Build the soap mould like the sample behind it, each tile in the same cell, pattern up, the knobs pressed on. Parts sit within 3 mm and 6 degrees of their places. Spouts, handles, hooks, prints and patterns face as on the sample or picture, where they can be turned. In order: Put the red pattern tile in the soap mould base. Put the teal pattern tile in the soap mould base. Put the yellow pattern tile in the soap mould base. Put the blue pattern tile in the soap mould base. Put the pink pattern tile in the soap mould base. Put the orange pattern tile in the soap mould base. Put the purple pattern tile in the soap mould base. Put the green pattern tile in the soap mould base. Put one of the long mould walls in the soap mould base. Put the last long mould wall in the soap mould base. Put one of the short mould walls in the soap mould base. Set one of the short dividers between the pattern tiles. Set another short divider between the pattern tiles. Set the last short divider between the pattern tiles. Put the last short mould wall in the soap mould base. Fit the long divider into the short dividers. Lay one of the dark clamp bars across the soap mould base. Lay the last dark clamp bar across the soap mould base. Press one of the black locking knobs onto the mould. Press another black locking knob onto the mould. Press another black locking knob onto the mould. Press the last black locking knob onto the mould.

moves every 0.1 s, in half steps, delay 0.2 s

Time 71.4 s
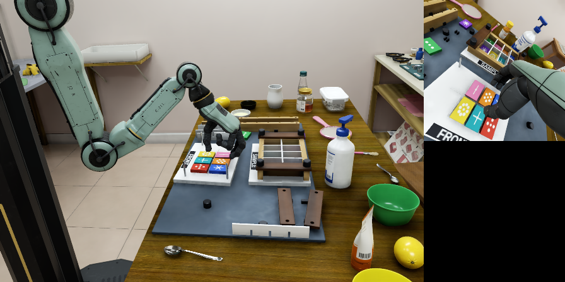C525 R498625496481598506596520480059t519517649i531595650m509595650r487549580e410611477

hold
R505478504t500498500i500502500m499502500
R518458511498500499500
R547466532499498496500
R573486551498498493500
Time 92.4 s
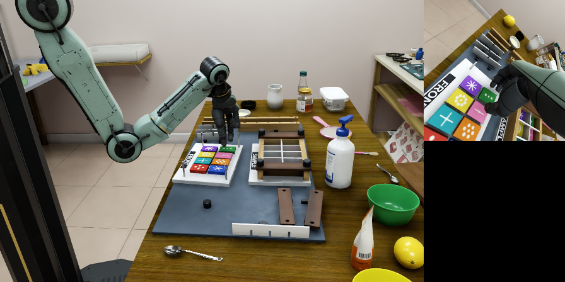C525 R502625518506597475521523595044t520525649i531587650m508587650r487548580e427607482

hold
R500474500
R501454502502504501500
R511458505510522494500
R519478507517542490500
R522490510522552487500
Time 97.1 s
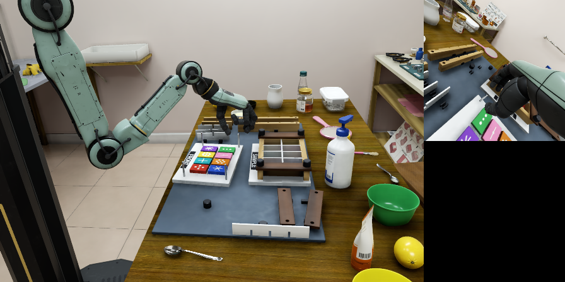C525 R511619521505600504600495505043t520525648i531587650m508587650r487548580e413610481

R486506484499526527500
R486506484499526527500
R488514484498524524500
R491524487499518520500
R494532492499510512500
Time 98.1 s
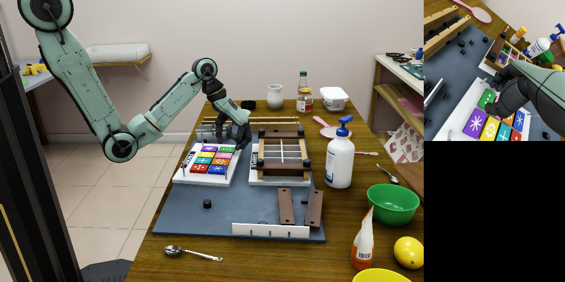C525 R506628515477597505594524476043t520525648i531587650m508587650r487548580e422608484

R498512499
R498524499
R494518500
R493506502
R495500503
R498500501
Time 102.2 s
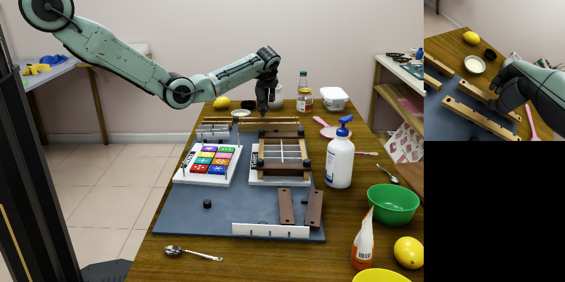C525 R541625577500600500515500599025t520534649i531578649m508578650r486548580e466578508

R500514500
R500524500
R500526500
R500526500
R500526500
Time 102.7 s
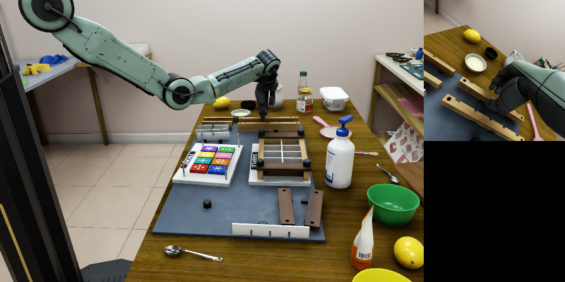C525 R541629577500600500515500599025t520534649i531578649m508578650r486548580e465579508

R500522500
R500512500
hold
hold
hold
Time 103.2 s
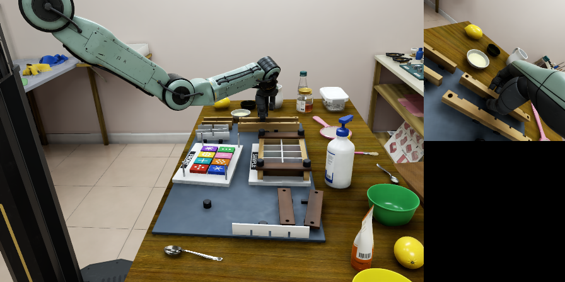C525 R541633577500600500515500599025t520534649i531578649m508578650r486548580e465579508

R500502500t500504500i500498501m500495500
Rt500506500i500497501m500494500
Ri500496500m500494499
R500500500t500505500i500494500m500494500
Rt500501500i500494500m500499500
Ri500495500
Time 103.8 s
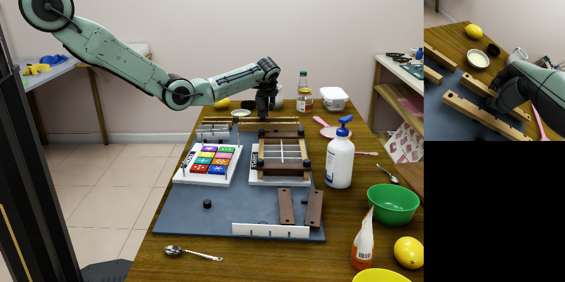C525 R541634577500600500515500599015t520539649i531574650m508572650r486548580e465579508

Rt500503499i500499499m500497498
R501496498t500508498i499498499m500495498r500500499
R501478498t501513496i499496498m499493497r500500496
R500456500t501515495i499493498m499492497
R500440500t501514496r500500496
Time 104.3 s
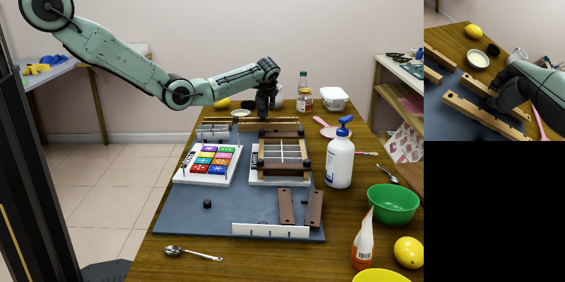C525 R541633577500600500515500599013t520540649i531571650m509571650r486548579e465579508

R498434499r500500497
R491432493500506500500r500500497
R486436484499512502500r500501497
R471458471499520502500r500501497
R459482460500528500500
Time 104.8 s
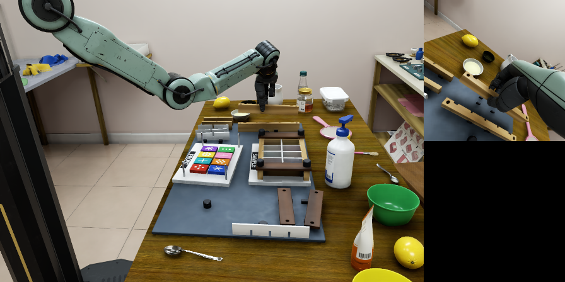C525 R540616576501600500518500598011t520540649i531571650m508571650r486548573e465580507

R453496454500534500500r500501497
R450498449499538502500
R445500443499540502500
R438500437499544502500r500501498
R432500431498550501500
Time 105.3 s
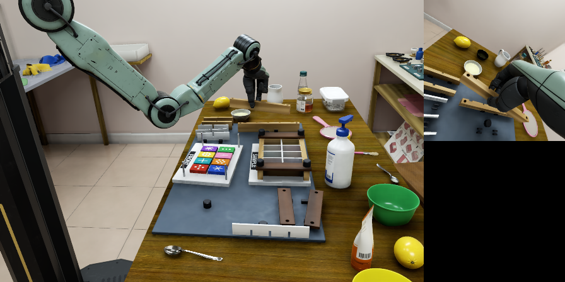C525 R529612564500600501546499589011t520540649i531571650m508571650r486550569e448595499

R427498426498554501500
R425498426498554501500
R425500426498554501500
R425500426498556501500
R426498424499556502500
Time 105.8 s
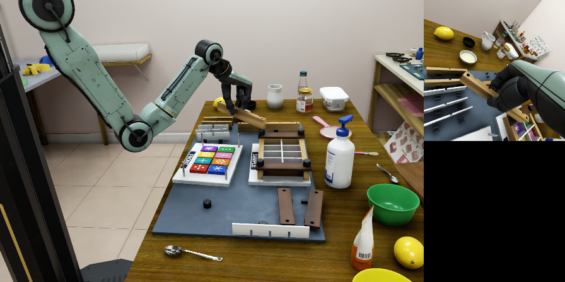C525 R509611545501600501582499557011t520540649i531571650m508571650r486551568e425607489

R426498424498554501500
R426500424498554501500
R425500426498554501500
R428500428497554503500
R435506434497548503500
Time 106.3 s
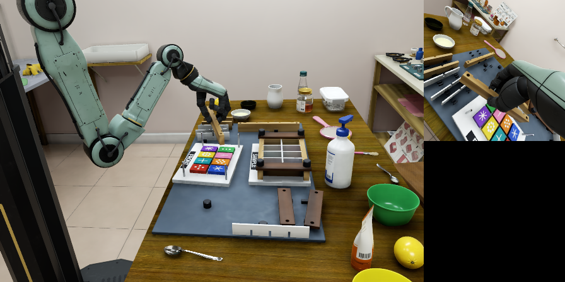C525 R489610524501600501600499508011t520540649i531571650m508571650r486551568e405611479

R450516449498536501500
R474530472498518501500
R494532492498506501500
R500520500
hold
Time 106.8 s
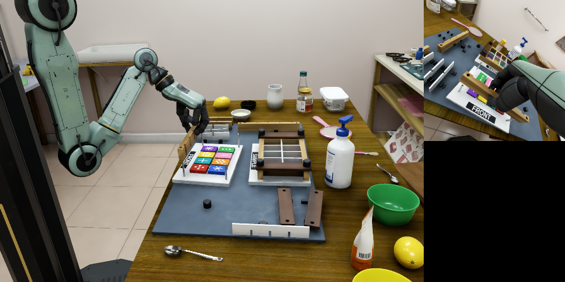C525 R476614511501600501597499476011t520540649i531571650m508571650r486551568e394612471

hold
R500498500499500502500
hold
hold
R502500501496500501500
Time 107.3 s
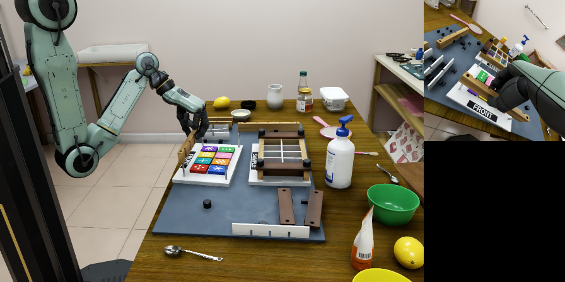C525 R476616511500600500597500476011t519540649i531571650m508571650r486551568e395612471

R502500501491500502500
hold
R499504502
R500506500498500499500
R500506500
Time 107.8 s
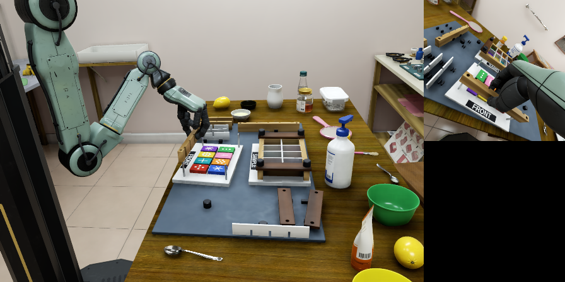C525 R477616512499600496597500476011t520540649i531571650m508571650r486551568e396612472

R500506500
R500506500
R500508500
R500508500
hold
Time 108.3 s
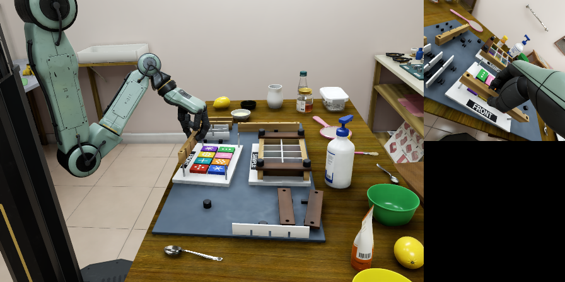C525 R477618512499600495597500476011t519540649i531571650m508571650r486551568e395612471

R500500500
hold
hold
R500514500
R500530500
R498538499
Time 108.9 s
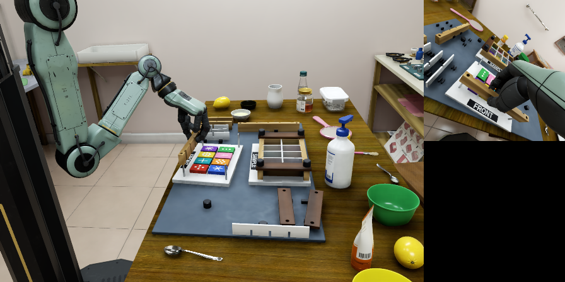C525 R477620512499600495597500476011t519540649i531571650m508571650r486551568e394612470

R498538499
R500534500
R500528500
R500516500
hold
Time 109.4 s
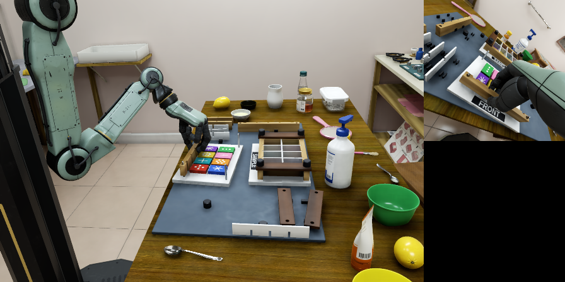C525 R476630511499600495597500476011t519540649i531571650m508571650r486551568e389611466

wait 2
R500500500t501507498i499497499m500496499
R500502500t499500500i500499500m500499500
Rt500499500i500501500m500501500
hold
Rt500500499i500502500m500501500
Rt500499500m500502500
Rt500495500i500506500m500506500r500500501
R500496500t500495500i500507500m500506499r500498506
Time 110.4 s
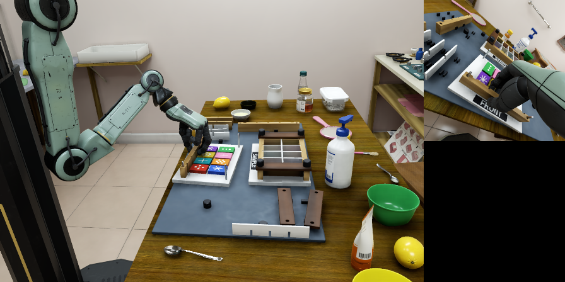C525 R476630512499600495597500476015t519538649i531572650m508572651r486551568e389611466

R500476500t500497500i500507500r500497508
R504456501i500503500r500498508
R519448514502506499500i500499500r500499506
R538452529505516497500r500500504
R560472547507526496500m500499500
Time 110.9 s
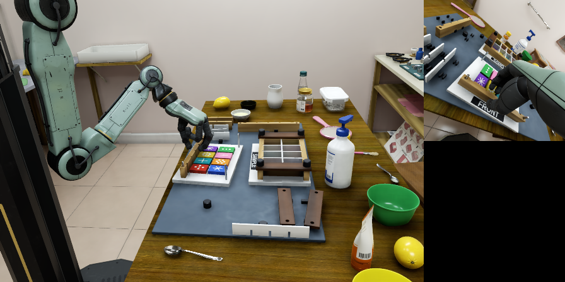C525 R477624512500600496597499475026t519534649i531579650m508578650r486548576e394612470

R575492558508532494500
R581500562510534492500r500500501
R578500563510534492500
R578498563511536491500
R580498563511538491500
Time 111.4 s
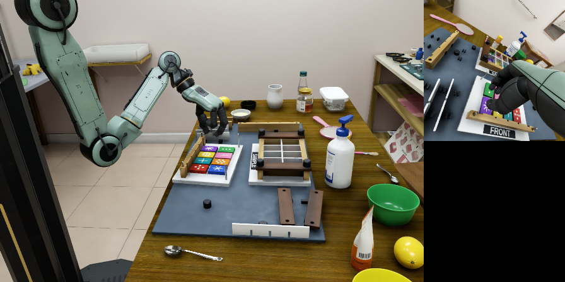C525 R496619526504600503586498450024t519534649i531578650m508577650r486548579e414609489

R580500565511540489500
R575500566512542487500
R567500564511546484500
R560500562511548482500
R546502558510550480500
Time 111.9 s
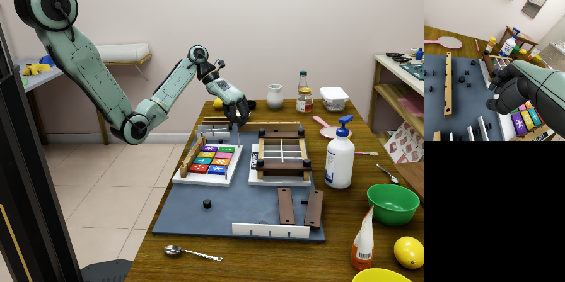C525 R517619544517598509560497420024t519534649i531578650m508577650r486548580e432600508

R535502553508552479500
R523500546508552479500
R514500539505550481500
R509504536505546483500
R508508531506540485500
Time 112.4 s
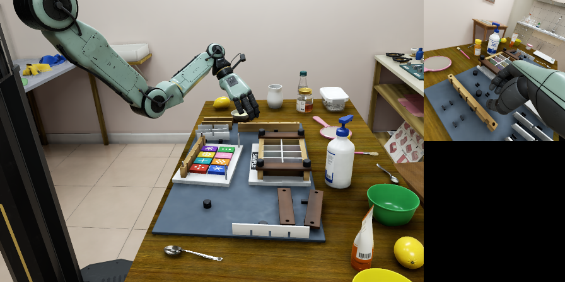C525 R529619559538592503515497401024t519534649i531578650m508577650r486548580e444585526

R508514525505534489500
R505522514503520497500
R501528504
R500520500
R500506500502500501500
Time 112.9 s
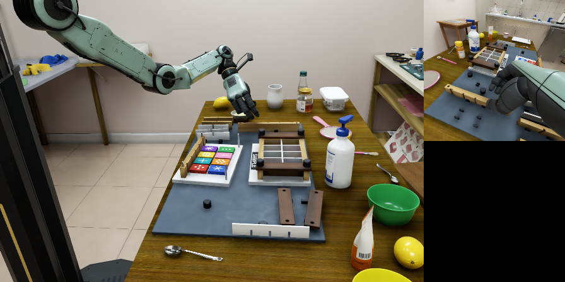C525 R531623565546588492485499401024t519534649i531578650m508577650r486548580e450573535

R500500500
hold
R501502498
R507512498
R513524497
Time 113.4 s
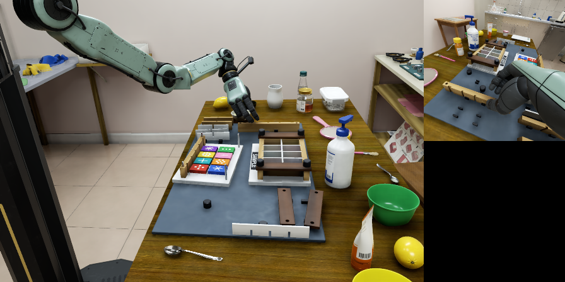C525 R531625565546589493485500401024t519534649i531578650m508577650r486548580e450574535

R515528498
R515526498
R513524497
R511520499
R506514500
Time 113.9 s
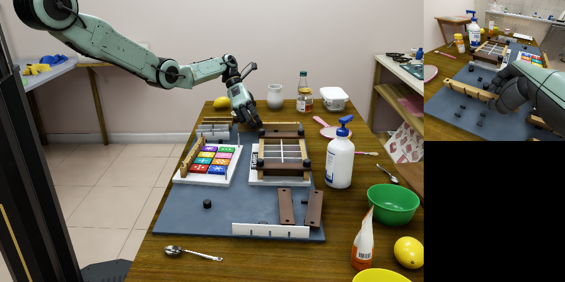C525 R535632564546589493485500401024t519534649i531578650m508577650r486548580e453569536

hold
hold
hold
Rt500502500i500498500m500499500
R500502500t500505500i500495500m500495500
Rt500505500
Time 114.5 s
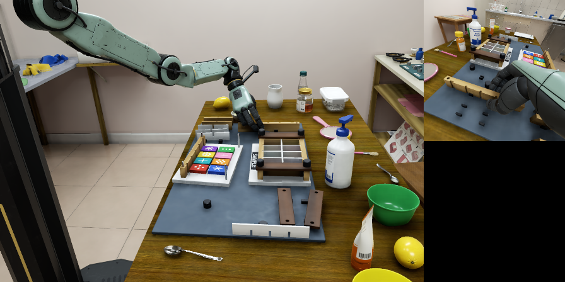C525 R536634564546589493485500401024t519534649i531577650m508577650r486548580e454568537

Rt500505500i500495500m500495500
Rt500505500i500495500m500495500
Rt500505500i500495500m500499500
R500500500t501504499i499498499m500498499
R500496500t501509497i499496498m500496498r500501497
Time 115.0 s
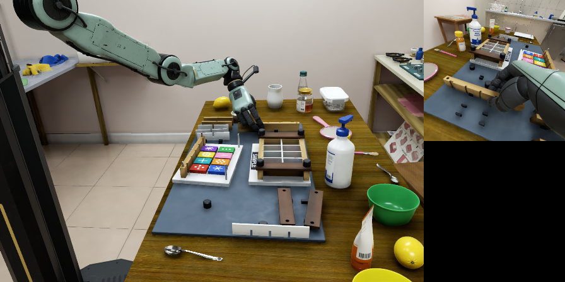C525 R536634564546589493485500401013t519540649i531571651m508572651r486548580e454568537

R500474500t502515494i498494497m499493496r500500496
R501448498i499493497m499492496
R499432496500498500500t501515495i499491497m499492497r500500497
R495428488500494500500r500500497
R492448477500488500500r500500497
